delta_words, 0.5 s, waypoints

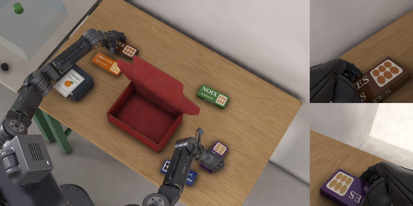R 272 1886 612, 23 91 33, 82 0 -57, 55, tips 13 5 104, 18 73 105, 3 72 105, -10 73 102, -23 75 92. L -132 1890 1133, 21 98 -6, -54 6 -84, 54, tips 13 -6 105, 18 -73 105, 3 -72 105, -10 -71 102, -23 -75 92. Base. Camera 1905, 1 91 41, 100 -1 0

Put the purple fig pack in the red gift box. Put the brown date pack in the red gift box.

R down 1 tipaway 0 close 15t500515499i500495500m500497499r499499500l500494500 L down 1 close 18t500485499i500508500m500504499r500505500l500507500 B500500500
